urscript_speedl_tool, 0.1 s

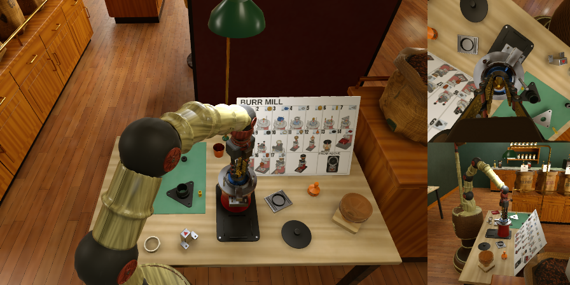R 81 874 636, 0 100 1, -81 0 -59, 26. Base. Camera 1084, -1 75 67, 100 1 0

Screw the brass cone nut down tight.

speedl(in_tool([-0.001, -0.009, 0.000, 0.06, -0.04, -3.65]), a=5)
rq_move(236)
set_base([0.000, 0.000, 0.00])
